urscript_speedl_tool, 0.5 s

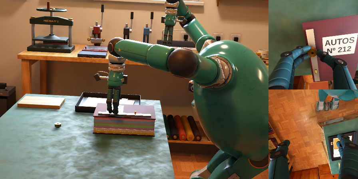R 189 257 1961, 0 100 0, -21 0 -98, 126, tips 0 -75 146, 12 74 147, -12 74 147. L -53 440 1397, -1 100 0, 19 0 98, 14, tips 0 16 144, 12 -15 146, -12 -15 146. Base. Camera 538, 1 25 97, 100 -5 0

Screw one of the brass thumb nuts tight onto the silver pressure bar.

speedl(in_tool([0.000, 0.000, 0.000, 0.00, 0.00, 0.00]), a=5) # right
rq_move(0) # right
set_thumb([0.000, 0.000, 0.000]) # right
set_index([0.000, 0.000, 0.000]) # right
set_middle([0.000, 0.000, 0.000]) # right
speedl(in_tool([-0.002, -0.001, -0.001, 0.00, 0.00, 2.04]), a=5) # left
rq_move(255) # left
set_thumb([0.000, -0.006, -0.003]) # left
set_index([0.000, 0.006, -0.001]) # left
set_middle([0.000, 0.004, -0.001]) # left
set_base([0.000, 0.000, 0.000])
